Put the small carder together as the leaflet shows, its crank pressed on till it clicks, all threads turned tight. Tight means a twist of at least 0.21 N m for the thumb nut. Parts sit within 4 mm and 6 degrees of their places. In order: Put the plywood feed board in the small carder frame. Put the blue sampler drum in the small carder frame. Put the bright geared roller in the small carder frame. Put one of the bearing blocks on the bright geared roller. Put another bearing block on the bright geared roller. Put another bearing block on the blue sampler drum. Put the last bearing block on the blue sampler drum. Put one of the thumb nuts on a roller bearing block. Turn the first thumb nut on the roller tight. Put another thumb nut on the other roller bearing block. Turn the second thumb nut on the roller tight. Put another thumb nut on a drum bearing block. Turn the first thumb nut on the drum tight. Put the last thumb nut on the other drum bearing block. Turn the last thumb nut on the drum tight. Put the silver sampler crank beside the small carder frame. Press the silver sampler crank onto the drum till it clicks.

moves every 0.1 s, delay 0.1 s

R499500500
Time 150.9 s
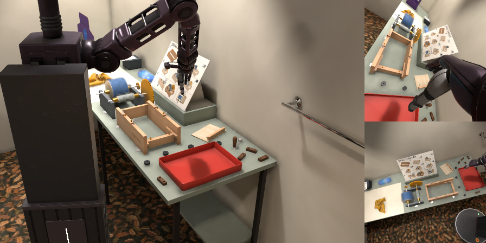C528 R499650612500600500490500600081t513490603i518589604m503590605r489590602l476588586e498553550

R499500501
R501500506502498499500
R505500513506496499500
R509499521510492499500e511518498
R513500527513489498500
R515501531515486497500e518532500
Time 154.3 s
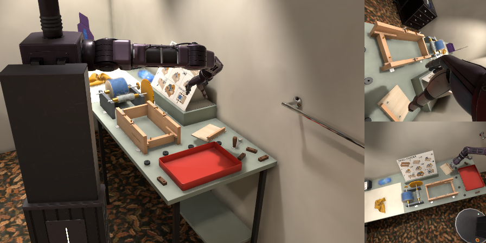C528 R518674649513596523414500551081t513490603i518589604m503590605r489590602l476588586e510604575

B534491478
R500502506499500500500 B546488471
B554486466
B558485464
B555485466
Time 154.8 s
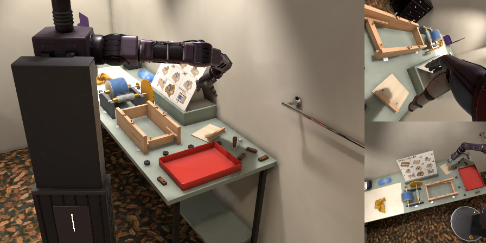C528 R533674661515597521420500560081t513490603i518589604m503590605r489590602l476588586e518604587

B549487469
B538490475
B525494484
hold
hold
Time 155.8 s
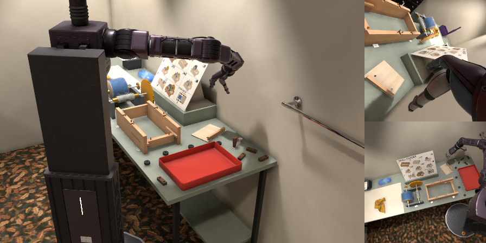C528 R546674667517597520425500566081t513490603i518589604m503590605r489590602l476588586e524604595

hold
hold
R498501500
R499506500e500507501
R499512500e500514501
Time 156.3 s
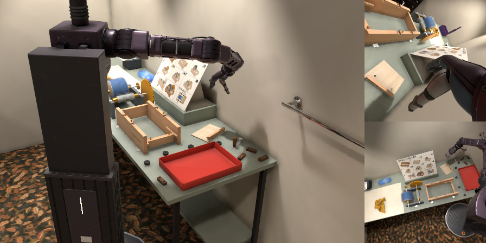C528 R545675667517597520425500566081t513490603i518589604m503590605r489590602l476588586e524605595

R499517500e500520500
R499523500e500524501
R499528500e500527503
R498529500e499528503
R498524500e500524502
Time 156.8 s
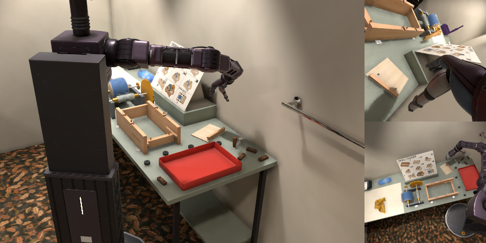C528 R545687667517597520425500566081t513490603i518589604m503590605r489590602l476588586e524616595

R499520500e500521501
R499521500e500523502
R499521500e500524501
R498523500e500524501
R498522500e500524501
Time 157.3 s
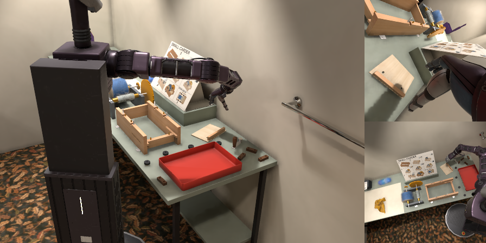C528 R545698667517597520425500566081t513490603i518589604m503590605r489590602l476588586e524627595

R499522500e500524501
R499521500e500523501
R499522500e500523501
R498523500e500524501
R499523500e500525501
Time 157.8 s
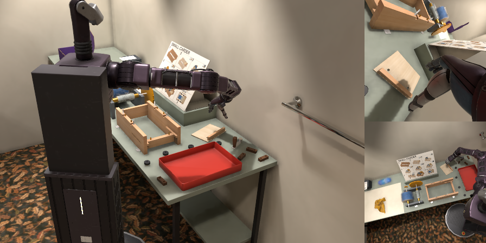C528 R545710667517597520425500566081t513490603i518589604m503590605r489590602l476588586e524639595

R499522500e500525501
R499520500e500523500
R499516500e500521499
R499509500e500514499
hold
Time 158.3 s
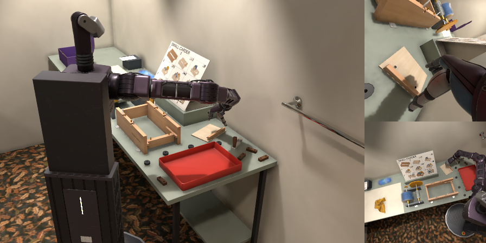C528 R545719668517597520425500566081t513490603i518589604m503590605r489590602l476588586e524649595

hold
hold
hold
R496503499t500503501i500497501m500496500r500497500l500498501
R494507498t500512501i500488501m500488500r500488500l500491504
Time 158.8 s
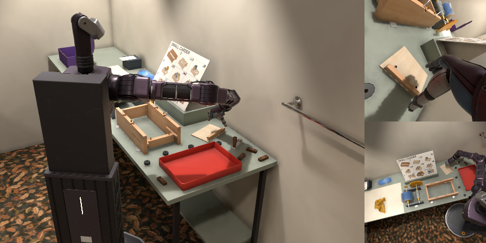C528 R545719667517597520425500566081t513490603i518589604m503589605r489589602l476587586e524649595

R497512499m500488500r500488500
R501515501t500513500i500488500m500488500r500489500
R502511501t500510500i500490500m500488500r500488500l501491503
Rt500512500i500489500m500488500r500488500l501488502
Rt500506500i500498500m500499500r500494500l500492502
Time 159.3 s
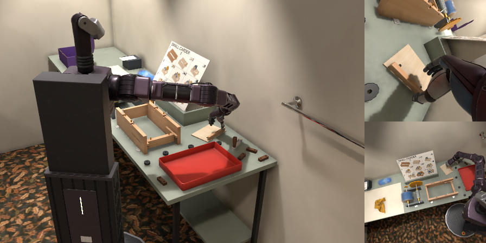C528 R545724667517597520425500566049t513508605i518570606m503570605r490570602l477573591e524651597

Rt501517498i500493499m500497499r500496500l500494500
Rt500501500i500499500m500499500r500497500
Rt501513498i500490499m500493499
R499502500t499502500i500495500m500495500r500495500l500495500
R499506501i500495500m500495500r500495500l500494500
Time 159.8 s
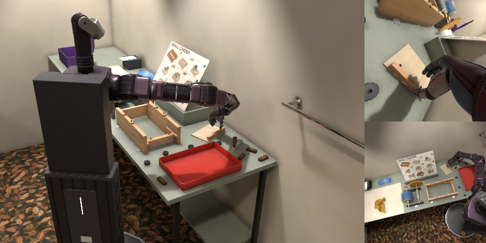C528 R545724667517597520425500566029t513521604i518561605m503564605r490564602l477566592e524651597

R499512501t499501501i500496501m500496501r500495500
R498516501i500496500m500496500r500495500l500495500
R498517500t500502500i500495500m500495500r500495500l500495500
R499516500t500504500i500494500m500495500r500495500l500495500
R499513500t500504500i500495500m500495500r500495500l500495500
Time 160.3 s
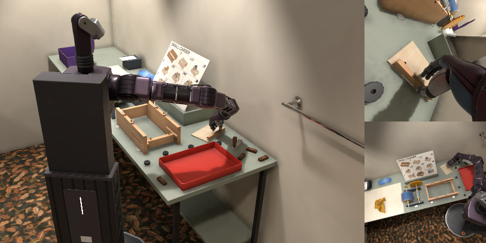C528 R545732667517597520425500566021t512523604i518555605m503558605r490556602l477558592e523655600

R499508500i500494500m500495500r500495500l500495500
R498504500t500503500i500494500m500495500r500495500l500495500
R499502500t500504500i500494500m500495500r500494500l500495500
Rt500504500i500494500m500495500r500494500l500495500
Rt500499500i500499499m500495500r500494500l500495500
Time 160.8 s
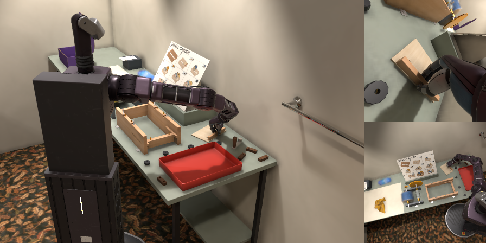C528 R545734668517597520425500566010t512527605i518549606m503550605r489549603l477550592e523657601

Rt500499500m500495500r500499499l500495500
Rm500495500r500500499l500495500
Rm500495500
Rt501515496i500494498m500497498r500499500
Rt503528489i499487495m500494496r500497499
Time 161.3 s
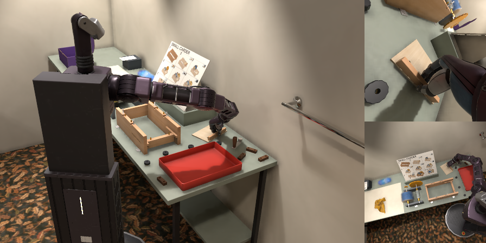C528 R545734668517597520425500566009t512525605i518547605m503546606r489548602l477544592e523657601

R499499500t505538480i499482492m501491494r501496498
R499496500t505535481i499482491r501495498
R499492500i499480491m501488494l500499500
R499482500t503533483i500478490r500497499
R498474500t502532483i500477489
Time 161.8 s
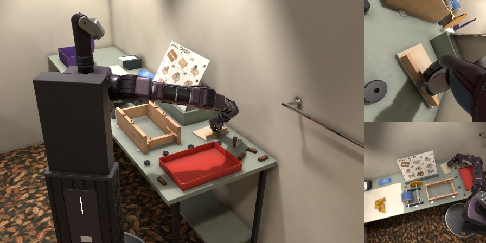C528 R545731668517597519425500566006t515530604i518549606m503547606r490545601l476543592e523655600

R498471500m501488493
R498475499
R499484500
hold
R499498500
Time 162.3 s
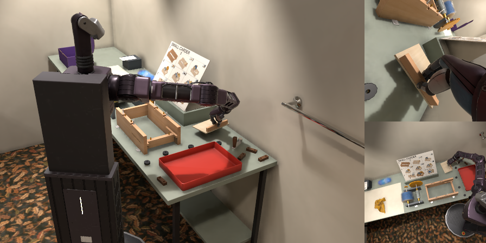C528 R545722668517597519425500566006t515529604i518548606m507547606r490546601l477543592e524650596

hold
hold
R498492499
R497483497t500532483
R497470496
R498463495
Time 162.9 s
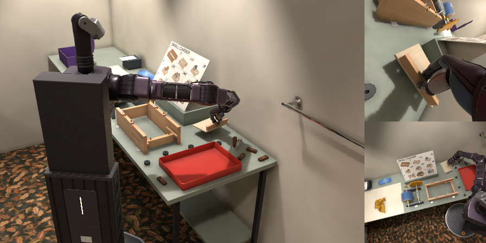C528 R545718667517597519425500566006t515529604i518548606m507547606r490545601l477543592e525647593

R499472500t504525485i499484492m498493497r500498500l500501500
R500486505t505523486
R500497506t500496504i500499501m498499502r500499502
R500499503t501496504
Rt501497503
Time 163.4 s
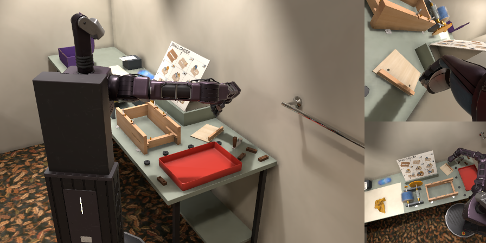C528 R545709668517597520425500566000t512538603i517544605m504542605r490543602l476544592e525645592

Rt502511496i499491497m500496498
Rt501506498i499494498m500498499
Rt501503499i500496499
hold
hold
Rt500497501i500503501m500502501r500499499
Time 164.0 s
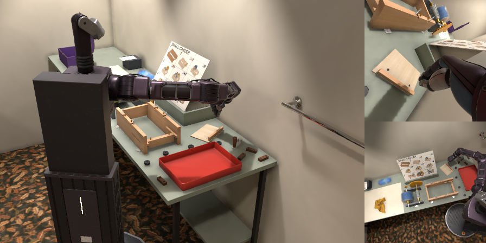C528 R545708667517597520425500566000t512537604i518544606m503542605r490542603l476544592e525645592

Rt500482503i501516503m500511503r501493492l502497498
Rt499466502i503535501m500528503r503486476l507489488
Rt500460499i501536499m502542500r502490462l509486471
Rt501469497i500526497r501498464l504492465
Rt501481496r499504479l499500474
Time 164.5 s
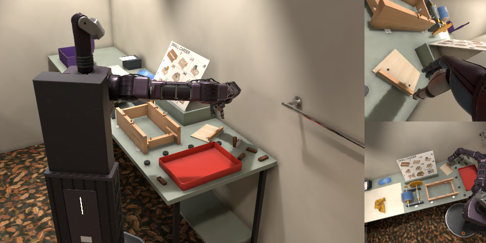C528 R545709667517597520425500566069t512499605i520579607m504580608r493529565l484529565e525645592

Ri500510497m501510498r499503493l499503487
hold
Rm500503499r500500499
Rt500499500l500500498
Rr500501499
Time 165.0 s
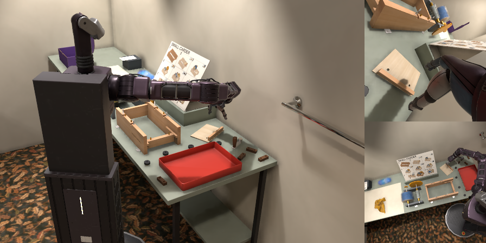C528 R545709667517597520425500566081t513489603i520588605m505589605r492533557l482532551e525645592

hold
Rl500500499
R497500503500499500500t500517502i500488501m500488500r500501499l500501499
R495500508500497500500
R495511508500495500500t500515501i500489500m500489500
R497530502500493500500t500509499i500492499m500488499
R499540496500493499500t500509500i500490500m500488500
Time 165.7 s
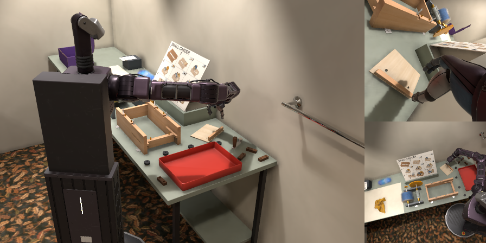C528 R544714670515597520421500561056t513507605i520574605m505576605r492534556l482533550e524649596

R500536494t500507500i500490500m500489500
R500522495500498499500t500512499i500497500m500498500r500500499l500500499
R500510498t500502500i500497500m500497500l500499500
Rt500510498i500494499m500494498l500500499
R499499500t500497500i500498500m500498500l500500501
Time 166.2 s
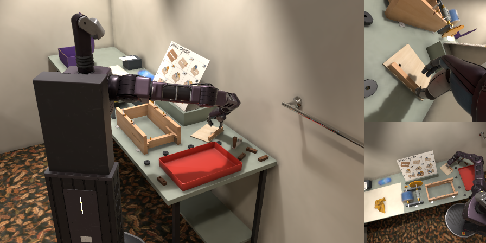C528 R544724668515597521418500558035t513517604i520565605m505565605r492534555l482533550e524653599

hold
Rt500494501r500500501
R499500500t500503500i500495500m500496500
R499505500i500495500
R499510500t500505500i500495500m500495500
